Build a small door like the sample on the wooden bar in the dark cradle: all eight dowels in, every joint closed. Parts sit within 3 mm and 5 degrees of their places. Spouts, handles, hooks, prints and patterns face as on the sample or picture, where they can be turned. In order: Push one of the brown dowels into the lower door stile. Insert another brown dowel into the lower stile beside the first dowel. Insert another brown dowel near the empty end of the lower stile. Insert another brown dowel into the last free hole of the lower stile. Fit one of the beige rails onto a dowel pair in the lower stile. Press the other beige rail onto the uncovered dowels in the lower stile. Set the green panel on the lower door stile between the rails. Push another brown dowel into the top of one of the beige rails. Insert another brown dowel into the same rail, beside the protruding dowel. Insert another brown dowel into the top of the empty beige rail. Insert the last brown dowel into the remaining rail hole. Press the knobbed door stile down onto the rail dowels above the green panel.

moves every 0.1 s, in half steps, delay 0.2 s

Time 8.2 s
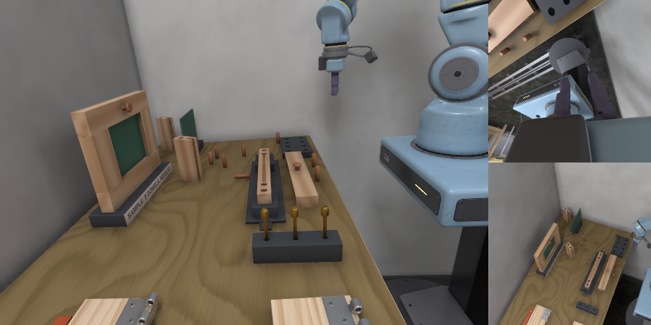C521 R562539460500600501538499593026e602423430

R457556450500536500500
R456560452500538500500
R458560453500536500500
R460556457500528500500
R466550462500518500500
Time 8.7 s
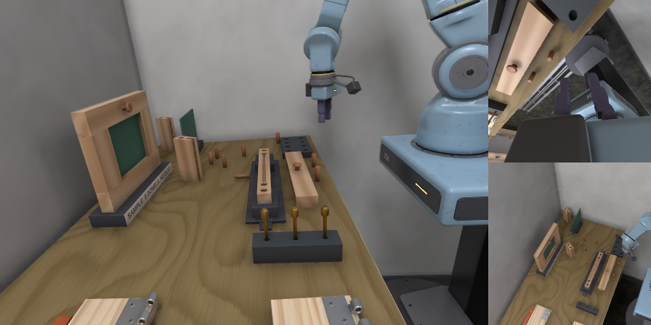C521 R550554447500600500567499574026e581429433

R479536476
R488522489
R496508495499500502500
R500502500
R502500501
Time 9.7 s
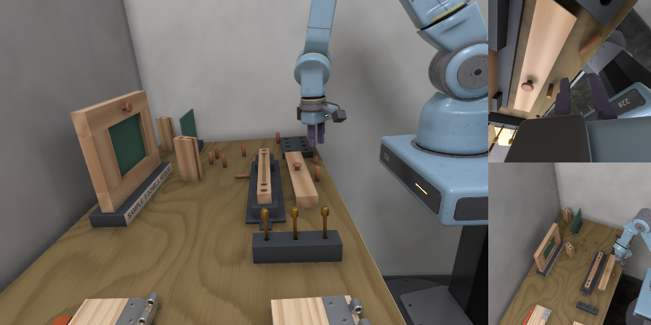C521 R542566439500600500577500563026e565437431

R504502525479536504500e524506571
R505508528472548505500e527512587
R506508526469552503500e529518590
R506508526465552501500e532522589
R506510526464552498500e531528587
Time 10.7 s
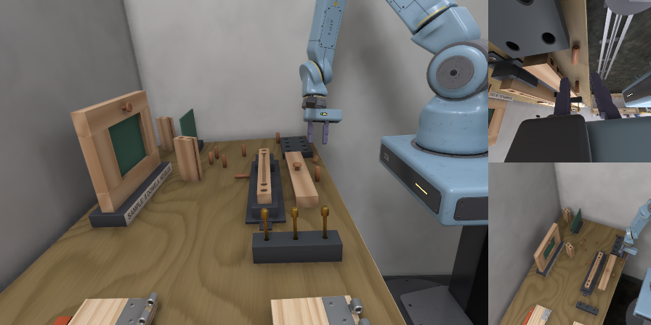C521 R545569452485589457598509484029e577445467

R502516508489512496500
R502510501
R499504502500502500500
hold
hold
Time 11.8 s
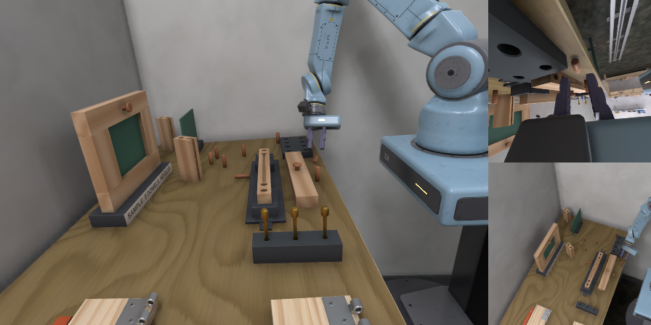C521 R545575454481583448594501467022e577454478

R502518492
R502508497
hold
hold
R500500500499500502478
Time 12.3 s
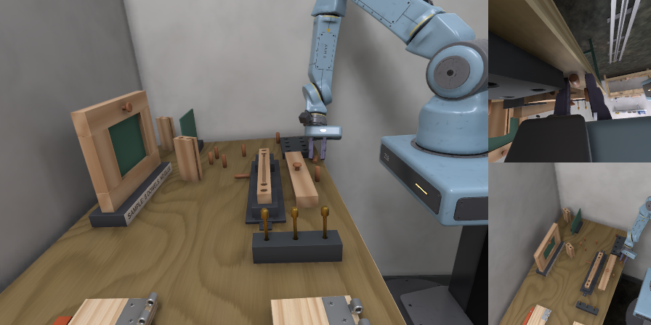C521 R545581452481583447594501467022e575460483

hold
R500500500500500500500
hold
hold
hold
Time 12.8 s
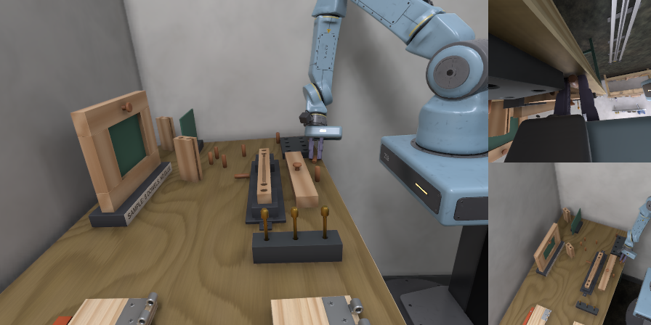C521 R545581452481583447595501467012e575460483

hold
hold
R500492500
R498480499
R494464494502498501500
R485452487504496505500
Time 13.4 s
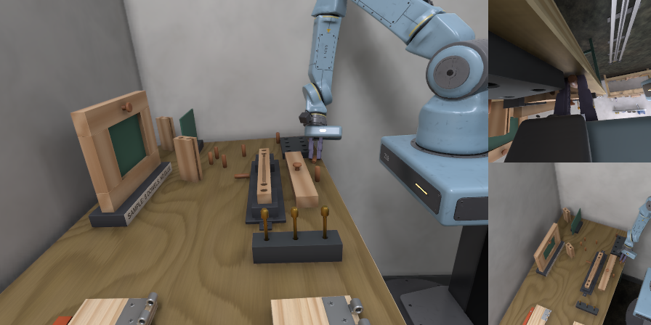C521 R545581452481583447595501467011e575460483

R464450470510490515500
R448454459518484524500
R444466457525478528500
R448474459528474532500
R450480462528474532500
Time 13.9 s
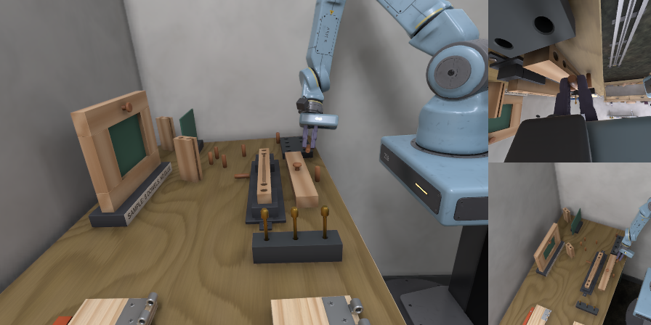C521 R538569446476585452596513475011e578449473

R456482464530474528500
R456482464533474528500e512536548
R452482459535472531500e490532529
R449478452540470534500e464520498
R449476441547466534500e443504467
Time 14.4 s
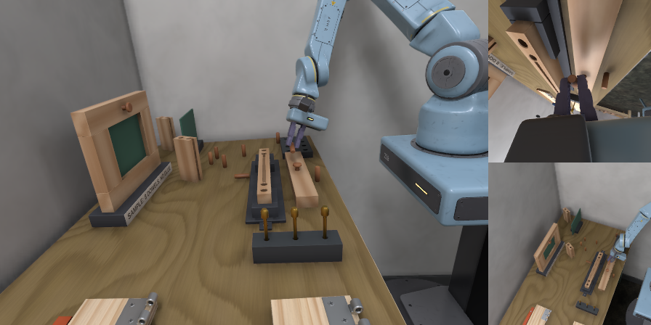C521 R526564436463587467592540503011e582453480

R453476437551466531500e431490440
R460476433552468530500e426480416
R466474430553468528500e427472394
R472474431553470523500e436470383
R478476430554472522500e442476375
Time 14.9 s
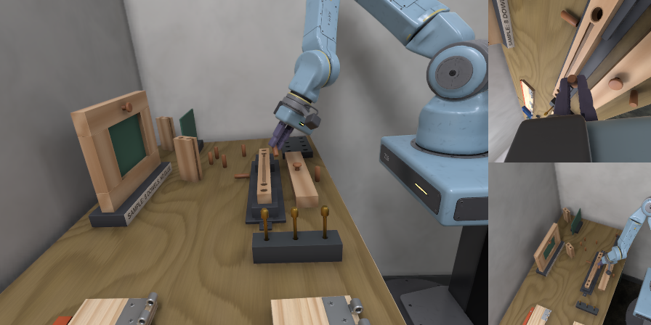C521 R513558420444582488569554549011e567453469

R483478433554474519500e451484376
R486482435553478516500e457492381
R487486433551478515500
R487500433546482512500
R487514433541486509500
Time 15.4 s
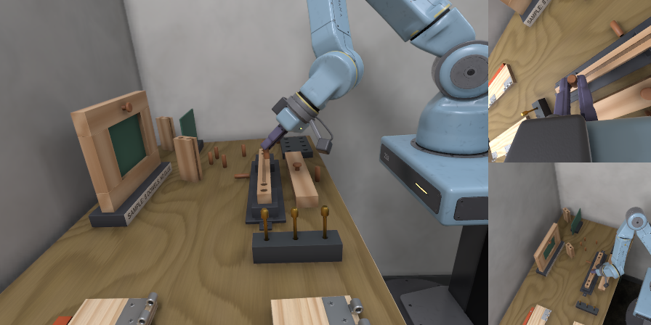C521 R506551400427567511538527588011e553448437

R491532447527492506500
R495542468516494504500e454548451
R496536486e464540478
R499524495e480524491
R501510498500500500500e492510498
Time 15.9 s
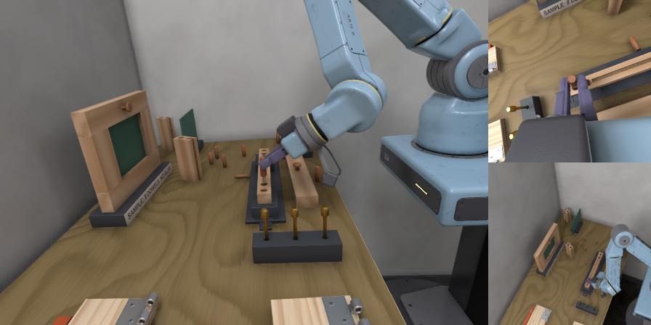C521 R504555385420557521527502596011e541456413

hold
hold
hold
hold
R499508502501502498500
R498516503
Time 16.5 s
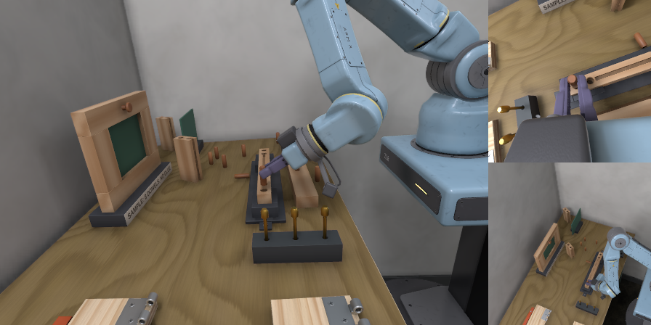C521 R504559384420556521526500597011e539459411

R499520502
R500520500
R501520498
R500518500
R499518502499502497500
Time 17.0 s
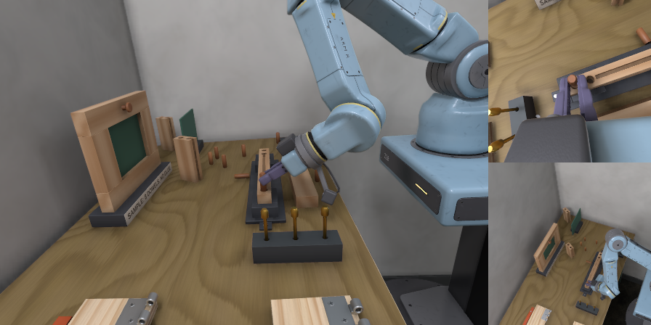C521 R504563384420556522526500596011e536462410

hold
hold
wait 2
R499506502499500497507
R499502502499500497510
hold
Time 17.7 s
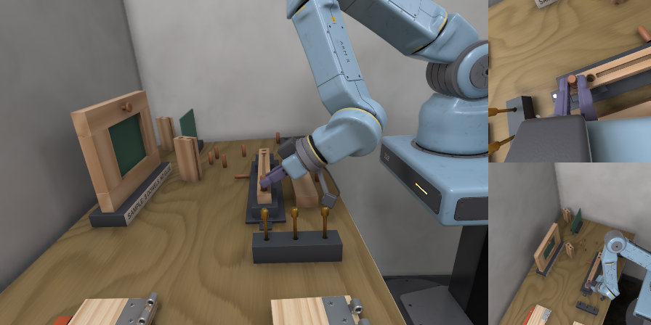C521 R504564384420555523527499596011e535464409

hold
hold
R499496502
R500482500e508486509
R500466500
R500456500
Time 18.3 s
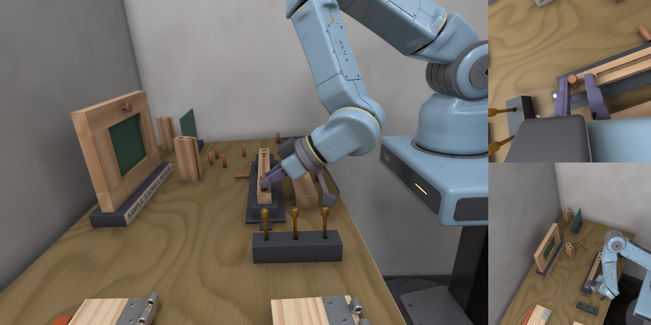C521 R503564384420556522527500596021e536463410

R501456498499500497500
R501474503499498486500
R498494503496498475500e520478541
R498502503494496469500
R501504503495496468500
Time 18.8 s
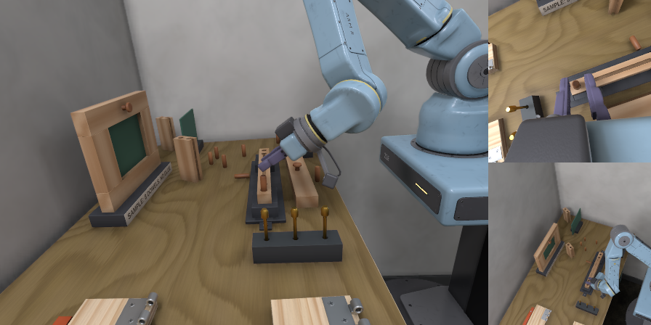C521 R504555384423560522526499596021e543454414

R501502503495494468500
R501502503495494468500e513492537
R501502505495494468500
R501504503493494468500
R501504503493494468500
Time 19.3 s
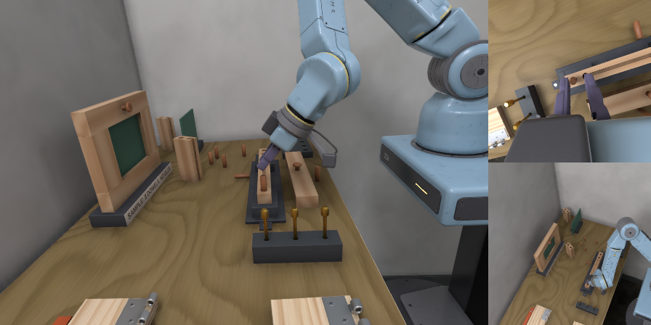C521 R503555385443581516522495597021e547450424

R501504503495494468500
R501504503494494469500
R501504503493494468500e487526543
R502504504493492468500
R502504504492492470500
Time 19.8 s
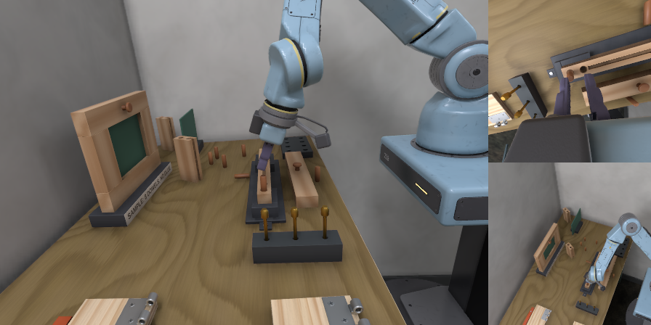C521 R504556386469595510515495599021e547451432

R502504504492494470500
R501506503492494470500
R500512500495496481500
R502516501
R503520499
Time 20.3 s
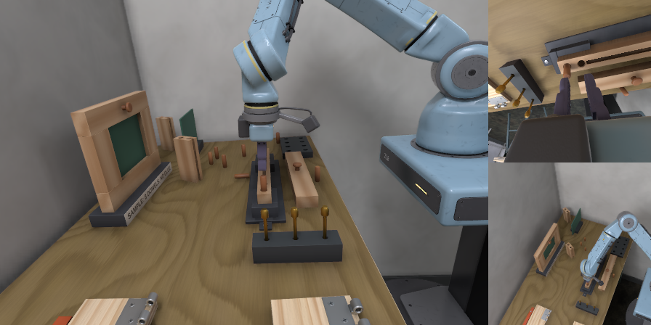C521 R504558387497600501508499600021e542461443

R500526500
R500526500
R501532503
R501532503
R502530501
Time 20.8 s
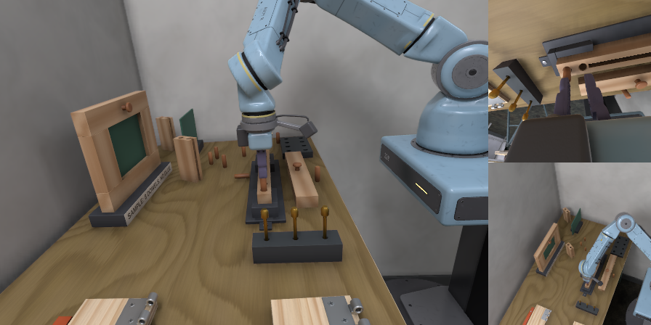C521 R504562387500600500508500600021e540464443

R502530501
R500532500
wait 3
R499524502
R501514503499500497505
R501496503
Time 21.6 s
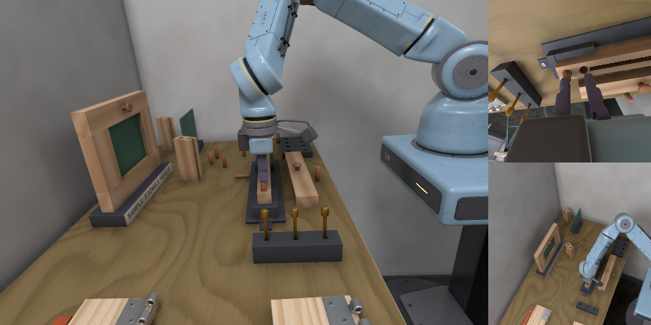C521 R504564387499600500508500600021e539465443

R502474504501502498500
R513454510502512501500
R524452518502522501500
R530460524500526500500
R528468523500524500500
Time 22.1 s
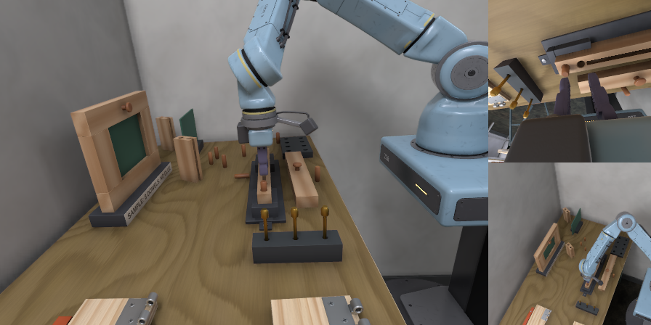C521 R505560387500600500509500600026e542461444

R521480516500514500500
R513492510
R504498505
hold
hold
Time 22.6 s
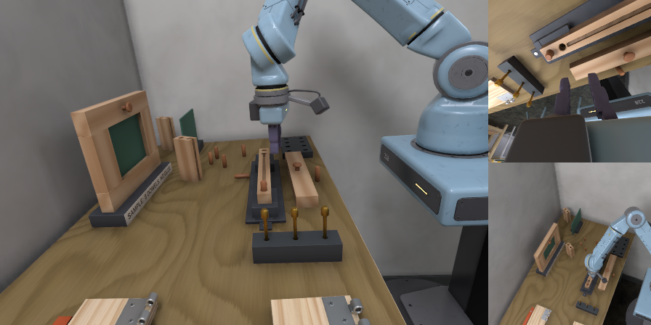C521 R512551392500600500528500596026e551452445

hold
B500496500
B500487500
B500478500
B500478500
hold
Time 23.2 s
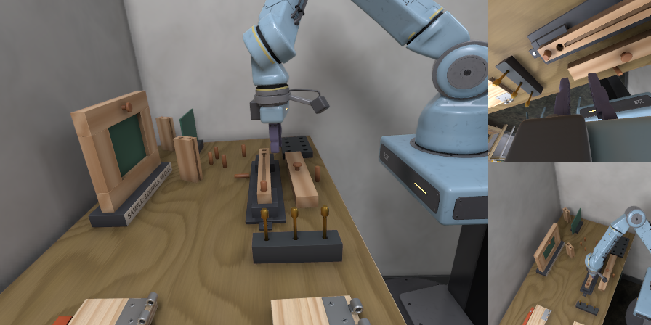C521 R512551395500600500527500596026e551452448

hold
hold
hold
hold
hold
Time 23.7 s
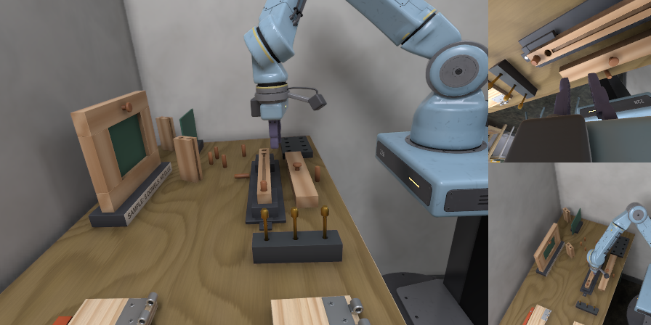C521 R513551400500600500527500596026e552452453

hold
hold
R497502501501502503500
R495504501502502504500
R494506503504502505500
R490508506503504506500
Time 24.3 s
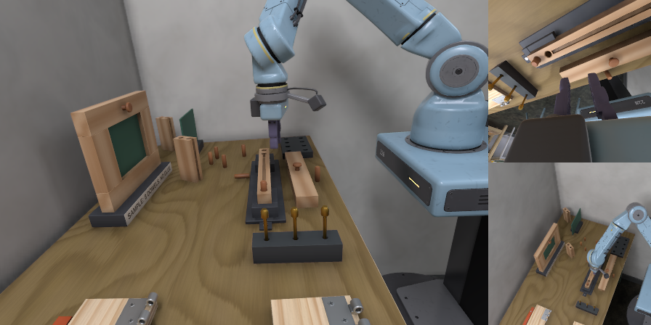C521 R512551401498600500528500596026e552452453

R489508507504504509500
R487508506503506511500
R485510505504506514500
R483510509504506514500
R483510506503506515500
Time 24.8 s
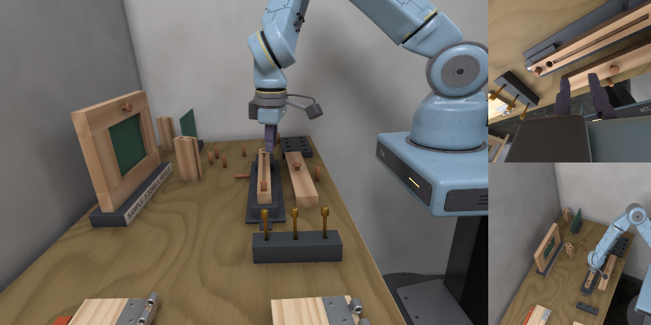C521 R509554402491599504532499595026e552451450

R481510505502506517500
R481508505502506517500
R482508504502504517500
R483508502501504519500
R486506501497504517500e505488475
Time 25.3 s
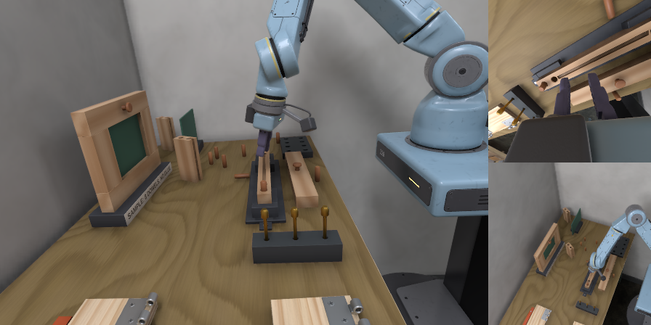C521 R504556404476597507537503593026e552449446

R487504499496502516500e506486473
R490504497496500516500e506488473
R493506496495500513500e506490473
R497504494491500511500e508488474
R502504492491498508500e508488474
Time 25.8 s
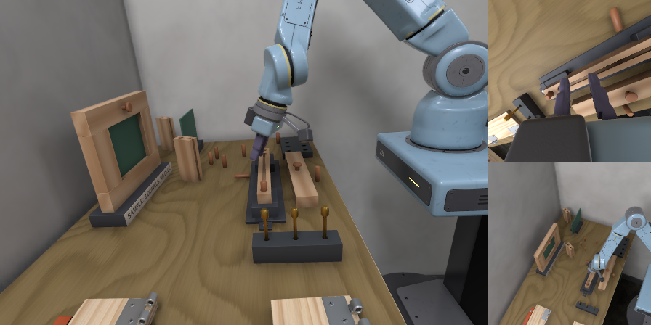C521 R501558403462592504538511592026e553447439

R507504492490496506500e508488474
R511504493489496503500e509488475
R516504493491496500500e511488476
R522506494492496498500e511488476
R525506496491496495500e511488476
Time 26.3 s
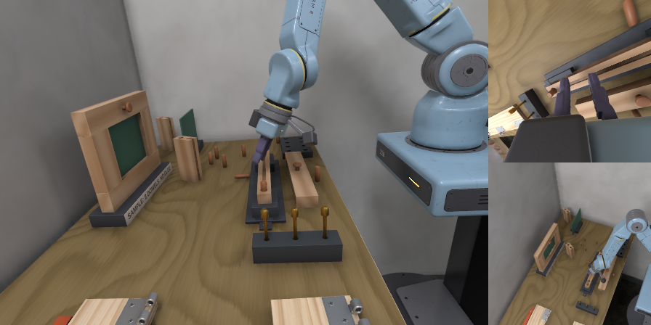C521 R502559401456590495534522591026e555443433

R531506497492496491500e513488477
R535506499493498489500e513488477
R536506505495498488500e513488477
R540506507498498487500e515488478
R542506510500498484500
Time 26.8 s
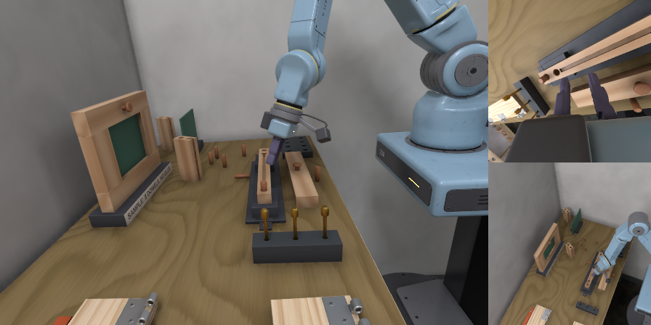C521 R510561401463592487533526591026e558440427

R541504512500500484500
R542504515501502482500
R543504518503502483500e512490484
R540500518504502484500e513490489
R540500523506504485500e513492489
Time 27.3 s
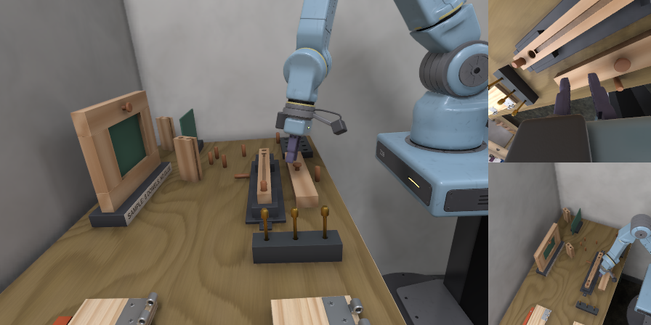C521 R521562404477597487537521591026e562438421

R538500522506504485500
R534500522506502485500
R529498521507502488500
R529498519506504490500e509494492
R525498517506504490500e508496498
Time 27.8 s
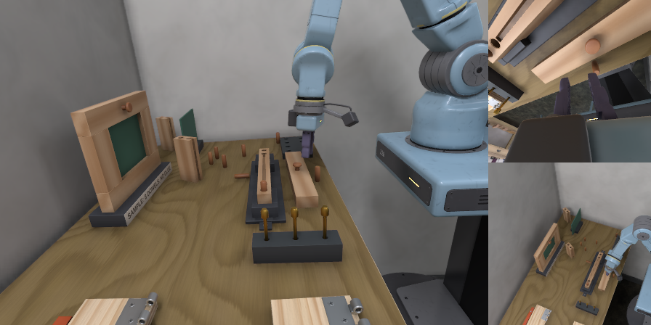C521 R531562410490599493542511590026e566435419

R521498516507504492500e506496497
R517498514506502494500
R515498511506502494500
R509498508
R505498503501500498500
